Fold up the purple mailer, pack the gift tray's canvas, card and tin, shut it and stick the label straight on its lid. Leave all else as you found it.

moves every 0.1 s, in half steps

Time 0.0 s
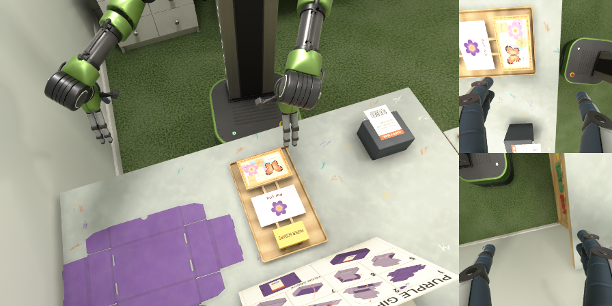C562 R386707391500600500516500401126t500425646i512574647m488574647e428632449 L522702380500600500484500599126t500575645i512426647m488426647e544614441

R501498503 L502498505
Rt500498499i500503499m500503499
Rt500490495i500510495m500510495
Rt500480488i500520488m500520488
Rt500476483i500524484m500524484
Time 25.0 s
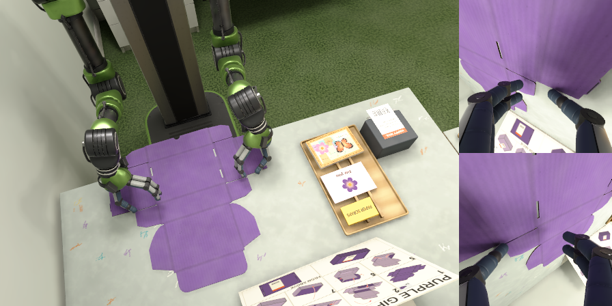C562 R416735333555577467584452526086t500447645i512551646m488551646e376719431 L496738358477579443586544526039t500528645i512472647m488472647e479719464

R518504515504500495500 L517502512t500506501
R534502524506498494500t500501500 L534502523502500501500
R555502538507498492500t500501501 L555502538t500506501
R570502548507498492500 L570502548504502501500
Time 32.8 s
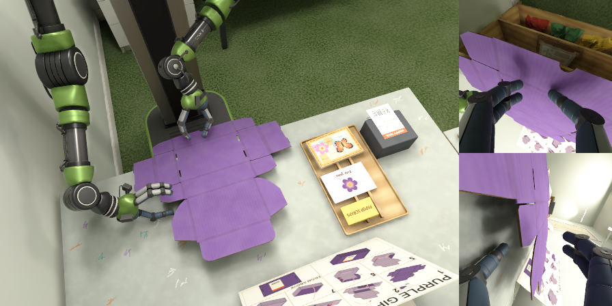C562 R437730331595523523513408536085t500448646i512551646m488551646e376659400 L451743396497567426590534528039t500529646i512472647m488472647e486672498

R596504548496476494500
R592502545499474496500 L502498501
R565498533 L502486501
R536498519500490500500 L501472496t500502500
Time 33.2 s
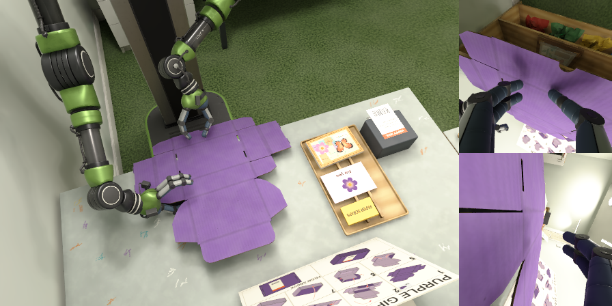C562 R451730338592520534506408538085t500448646i512551646m488551646e383655396 L451742396497567426590534528040t500529646i512472647m488472647e486672498

L506458477499500497500
R503496503500498500500 L510452453496500492500t500501500
R499496502t500500499 L518462424491498484500t500499500
L522476400487496476500
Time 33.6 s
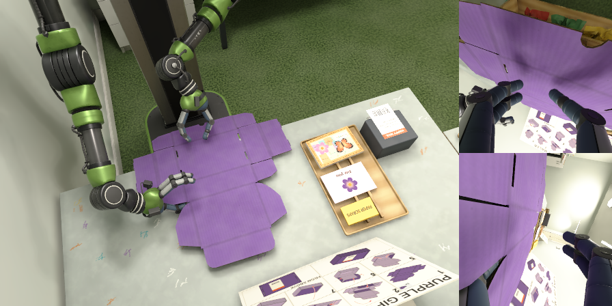C562 R451730338591521535506408538086t500448646i512551646m488551646e384654395 L453735388501565424591530527041t500530646i512472647m488472647e484673496

L525490386484494473500
L525496386486492472500
L519512414488494479500
R499498504 L512526447493496485500
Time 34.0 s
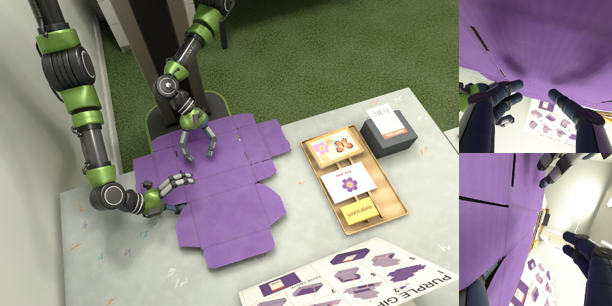C562 R451730338591520535506408538086t500448645i512551646m488551646e384654395 L457735370512559420594519529040t500529646i512472647m488472647e475674483

L506538477
L503538492
R498488506499500497500 L500528500
R495480507495498496500t500501501 L499518502
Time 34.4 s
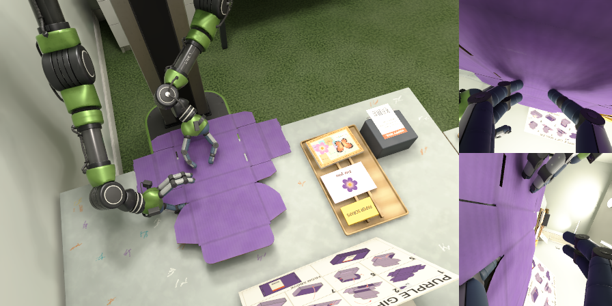C562 R451730339591520535505408538089t500445645i512551646m488551646e384654395 L457740368515557419594517529039t500528645i512472647m488472647e472674478

R492470512494496492500t500503501 Lt500501500
R488462517493494491500t500505501
R486458523495494490500t500507501
R483460526498494489500
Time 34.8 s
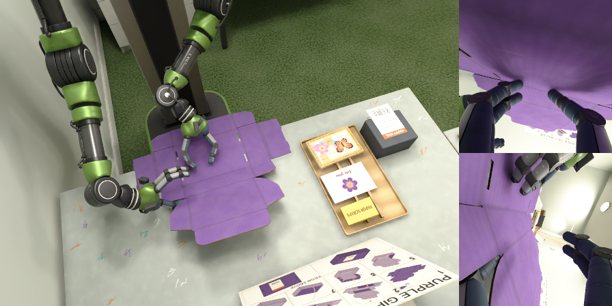C562 R449724341591517537500409541090t500444645i512551646m488551646e381659402 L457740368515557419594516529039t500528645i512472647m488472647e472674478

R482464528504496489500t500508501 Lt500502501
R482468528510496489500t500509501
R484472526514498490500t500509501
R485478524513498492500t500510501
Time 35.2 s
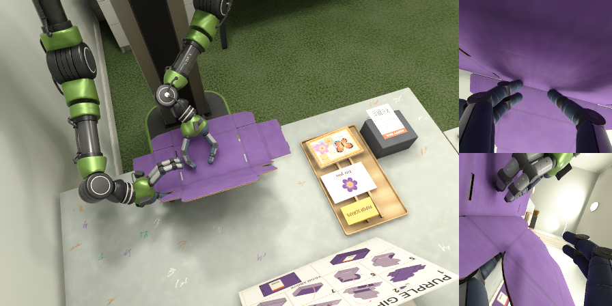C562 R446719346591509540493407536088t500445645i512551646m488551646e379662407 L457740368515557419594516529039t500528645i512472647m488472647e472674478

R490486518 Lt500503502
R494492511t500510500
Rt500509500 Lt500504502
hold
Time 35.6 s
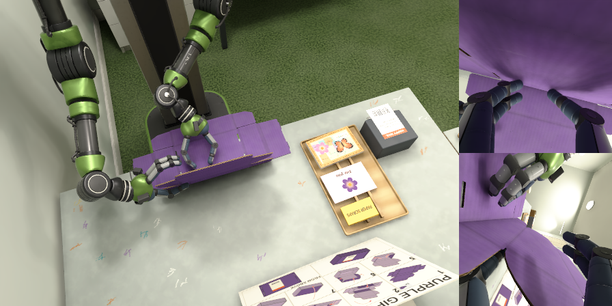C562 R445718347591506540492406534085t500449646i512551646m488551646e378663408 L457740368515557419594516529038t500528645i512472647m488472647e472674478

hold
R489476513509496493500t500503500i500503500m500503500 Lt500505501
R479454522516494484500t500492501i500512500m500512500
R472446524527488471500t500481501i500519500m500519500
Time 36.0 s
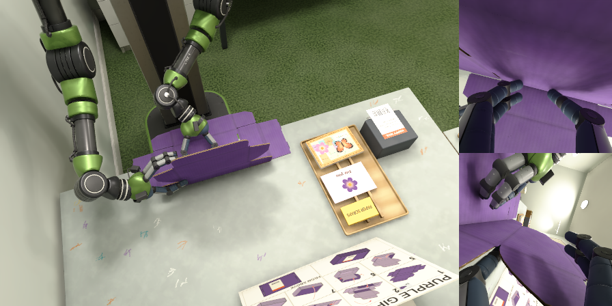C562 R444714349591500542486405529097t500443646i512557647m488557647e377664409 L457740368515557419594516529039t500528645i512472647m488472647e472674478

R471454522533486465500t500474498i500522498m500522498
R479460524527490471500t500468489i500527491m500527491 Lt500505502
R489466537t500463477i500529486m500529486
R496476549t500464471i500527484m500527484
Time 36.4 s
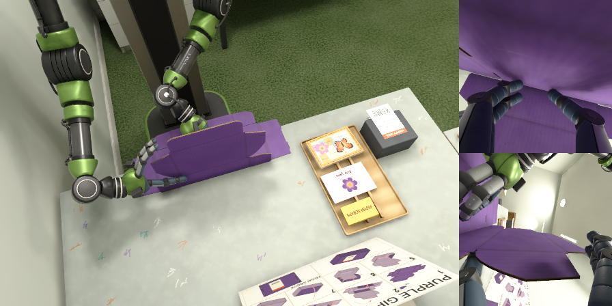C562 R440707353587481545471406516126t500404633i512589638m488589638e376662406 L457740368515557419594516529039t500528646i512472647m488472647e472674478

R496486554t500473473i500518488m500518488 Lt500506501
R494500549t500484481
R492510542503502503500t500492489
R493516533t500494493
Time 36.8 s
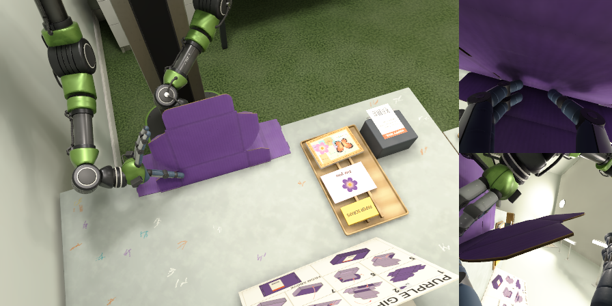C562 R439706360587481545471406516126t500389619i512601629m488601629e374667416 L457740368515557419594516529039t500528645i512472647m488472647e472674478

R495514528t500496494
R497512520t500497496
R499508510t500498497
R504498495t500499498
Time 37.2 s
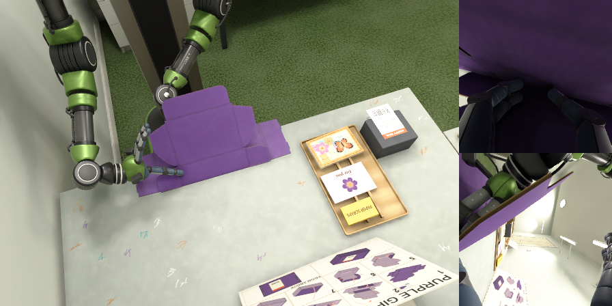C562 R438707362587481545471406516126t500390620i512601629m488601629e374668420 L457740368515557419594516529040t500529645i512472647m488472647e472674478

R508490477504498501500t500501500 Lt500506502
R512486464t500501499
R514486454503498499500t500501499
R515492452503498499500t500499497 Lt500506501
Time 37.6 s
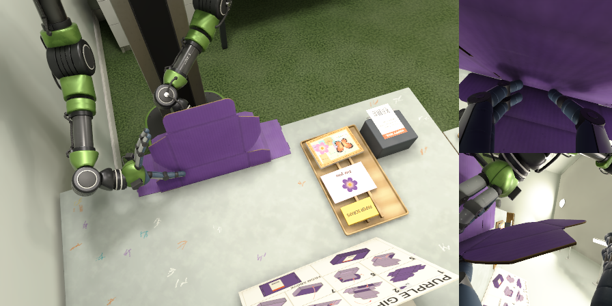C562 R440705357587480545471406515126t500401630i512601629m488601629e375666414 L457740368515557419594516529040t500529646i512472647m488472647e471674478

R515496452t500493493
R515502457t500491491
R513506462t500489489
R509506475t500489489
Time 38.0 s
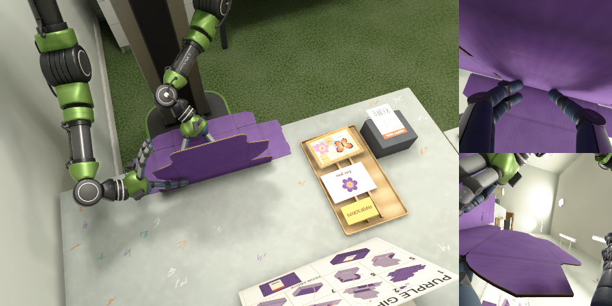C562 R442706349587480546470406514126t500403631i512601629m488601629e377660403 L457740368515557419594516529040t500530645i512472647m488472647e471674478

Rt500487488
Rt500486487
R502500501t500490490
Rt500499498
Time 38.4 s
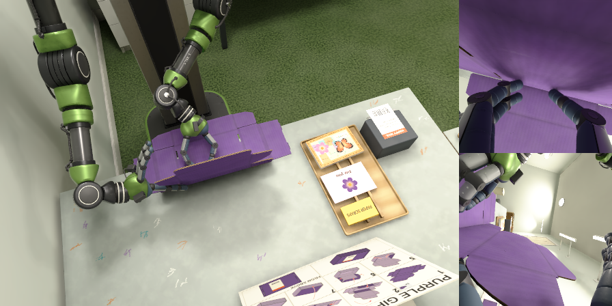C562 R442706348587480546471405514126t500391621i512601629m488601629e377659400 L457740368515557419594516529041t500530645i512472647m488472647e472674478

Rt500500499
R491510497494502506500t500505505i500490506m500490506
R474532491480508514500t500502502i500487509m500487509
R455552489469516523500i500487508m500487508 Lt500505501
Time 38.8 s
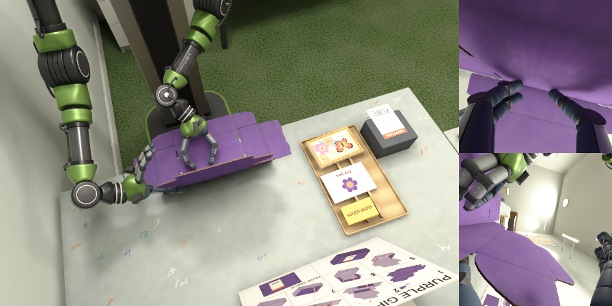C562 R440709347588486545475405520126t500396626i512592635m488592635e377659401 L457740368515557419594516529041t500530645i512472647m488472647e472674478

R446564496460526530500t500501501i500489507m500489507
R449572499456536535500i500489507m500489507
R464582500458544536500i500488508m500488508 Lt500504502
R471568505467538529500i500488507m500488507
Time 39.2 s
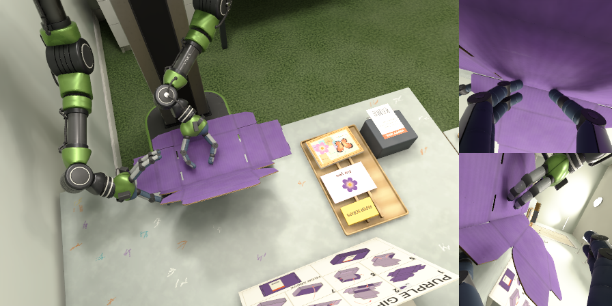C562 R433721346596513527499411545126t500404632i512580643m488580643e372668417 L457740368515557419594516529041t500530646i512472647m488472647e472674478

R471532517482520515500i500488504m500488504 Lt500503501
R473502535499504508500i500487502m500487502
R483482549515494505500i500488500m500488500
R505476559522494503500i500488500m500488500
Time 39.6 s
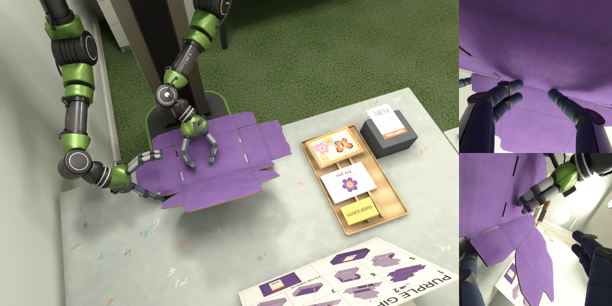C562 R429721351596518522505413548126t500402631i512564647m488564647e371671429 L457740368515557419594516529040t500529646i512472647m488472647e472674478

R530476561525502502500t500497498i500499501m500499501
R556482560523512502500t500508505i500495502m500495502
R576488550523518502500t500507504i500500501m500500501
R588502539520520498500t500506504
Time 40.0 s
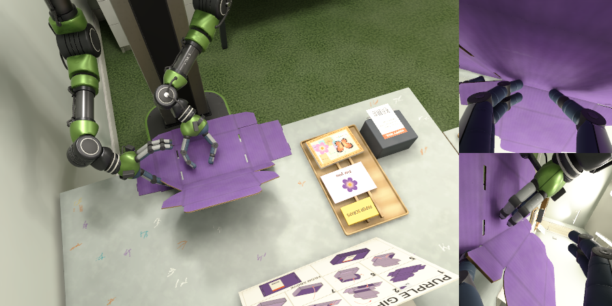C562 R438719360597517518510408537126t500404632i512560648m488560648e371673438 L457740368515557419594516529041t500530646i512472647m488472647e471674478

R591510519514522496500t500503502i500499500m500499500
R586522502508524494500t500504503i500498500m500498500 Lt500502501
R579530487505524493500
R565536484503518492500t500505503i500498500m500498500
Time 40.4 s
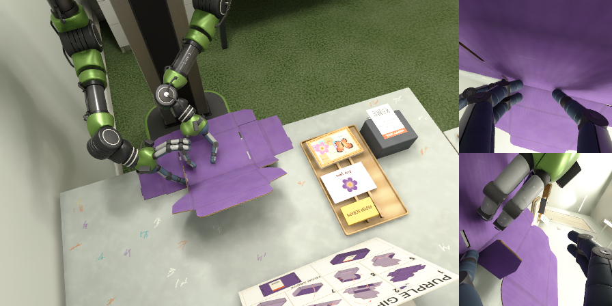C562 R450721359598517504515407533126t500407634i512559648m488559648e372673441 L457740368516557419594515529047t500536647i512472647m488472647e471673478

R549536487503510491500t500506503i500496500m500496500 Lt500495500
R534530493t500504502i500495500m500495500 Lt500493499
Rt500499500i500497500m500497500 Lt500492499
R507510509506492489500t500497499 Lt500491499
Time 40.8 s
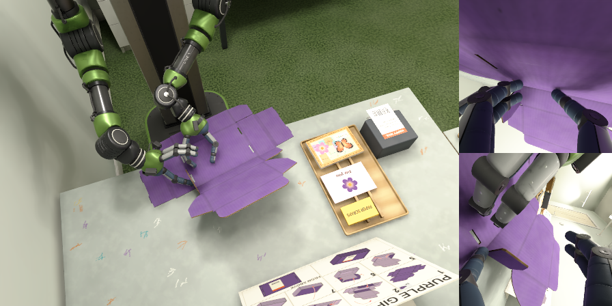C562 R453723357598518500517407533120t500418639i512555648m488555648e373673440 L457740369516557419594515529045t500534646i512472647m488472647e471673478

R481490525507484492500t500496499i500499500m500499500 Lt500491499
R453478530505474493500t500497499i500498500m500498500 L502502501504504512500t500491499
R421474526503470497500 L502484505511508518500t500491499
R404476501497470497500t500502501i500497500m500497500 L513472511522516535500
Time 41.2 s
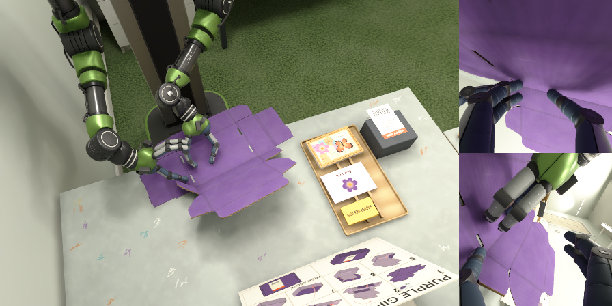C562 R446720361598517512512407534122t500414638i512554648m488554648e372673441 L458740369511561421594519528037t500526645i512472647m488472647e473674479

R398488482490472499500t500503502i500497500m500497500 L527466514536526555500t500497499
R400500490501480503500t500499500i500503499m500503499 L542468514547534571500t500503500
R399506522528488512500t500506505 L547472512553538580500t500505501
R402510563548498519500t500508506 L545478509551538579500
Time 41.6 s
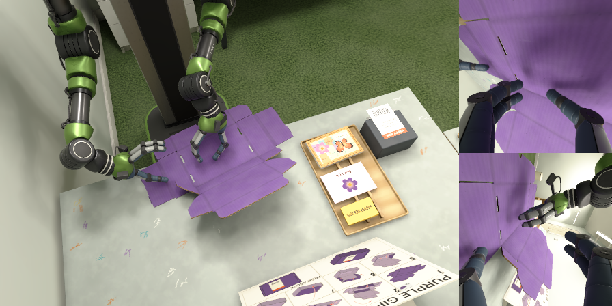C562 R429720361596518523510405530121t500417641i512555647m488555647e371673437 L463736371472576442585548522038t500527645i512472647m488472647e475674486

R411510592553504518500t500510506 L542488508548536574500
R419510612549506513500t500513503 L532502507537530559500t500501500
R428510621540508507500t500514501 L520518505
R441518628535510502500t500512500 L507524505509510516500
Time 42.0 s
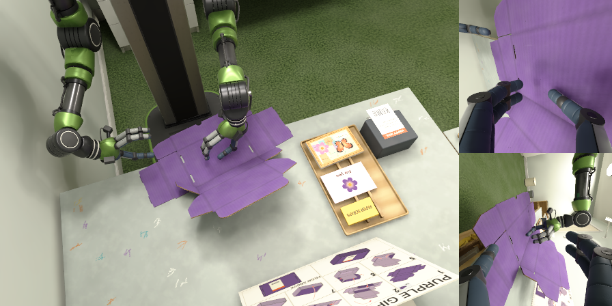C562 R415722378595518524518402504106t500433646i512556647m488556647e369674447 L468736372442572463570568521039t500528645i512472647m488472647e476673475

R457532631531516496500t500511500
R481548621529520491500t500508502i500493501m500493501
R511564595523522489500t500521502i500482500m500482500 L497508503t500504501
R544564562517520489500t500501500i500499500m500499500 Lt500505501
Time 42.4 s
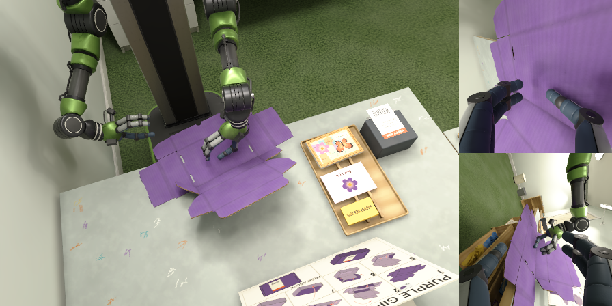C562 R413730396598511516513402487080t500449648i512546647m488546647e371673463 L468737372441572464570568520036t500525644i512472647m488472647e476673473

R569552533508518490500t500510499i500496500m500496500 Lt500506502
R588532509503514492500t500493498i500511499m500511499 Lt500507502
R596516497502512494500 Lt500508502
R584506495 Lt500509502
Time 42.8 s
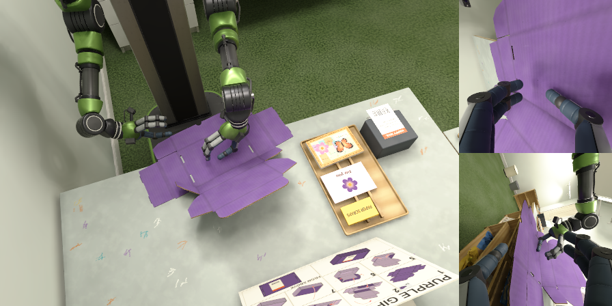C562 R427735398599506508507402483092t500445646i512554647m488554647e369673466 L468737372441572464570568521036t500525645i512472647m488472647e476673473

R554502496 Lt500510502
R524500498 Lt500511502
hold
Lt500512502
Lt500513502
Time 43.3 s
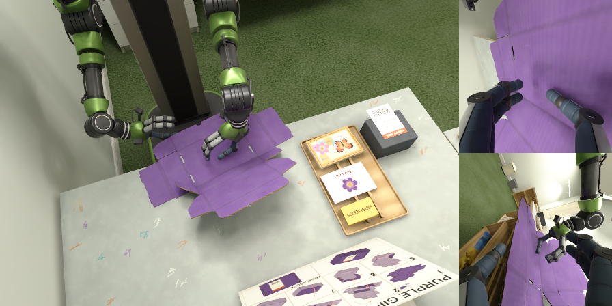C562 R432735397600505507507402483095t500444646i512556646m488556646e368673465 L468737372441572464570568521037t500526645i512472647m488472647e476673473

hold
Lt500514502
R500500500
R499500497 Lt500514503
Lt500515503
hold
Lt500515502
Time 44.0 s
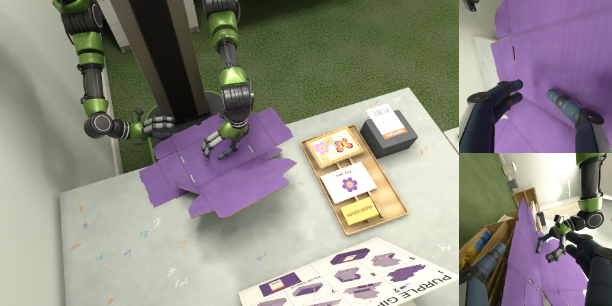C562 R431735397600505507507402483095t500444646i512556646m488556646e368673465 L468737372441572464570568520038t500527645i512472647m488472647e476673473

Lt500516502
hold
R500502500498500499500t500504500i500495500m500495500 Lt500517502
R501516498496498499500i500494500m500494500
R501530496494496498500t500505500i500494500m500494500
R503536492492490497500t500505500i500494501m500494501 Lt500517502
